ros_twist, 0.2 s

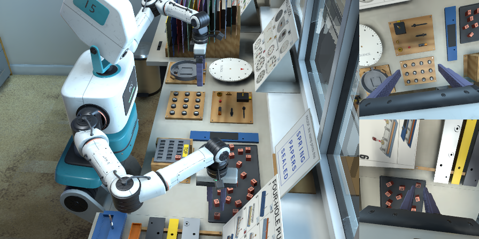R 479 -309 825, 0 0 -100, -100 1 0, 28. L 380 319 947, 0 0 -100, 0 -100 0, 128. Base. Camera 518 -1254 1958, -12 77 -62, 99 12 -5

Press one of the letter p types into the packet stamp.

right_twist: {linear: {x: 0.014, y: -0.017, z: -0.038}, angular: {x: 0.03, y: -0.02, z: -0.27}}
right_gripper: {position: 0.028}
left_twist: {linear: {x: 0.000, y: 0.000, z: 0.000}, angular: {x: 0.00, y: 0.00, z: 0.00}}
left_gripper: {position: 0.128}
cmd_vel: {linear: {x: 0.000, y: 0.000}, angular: {z: 0.00}}
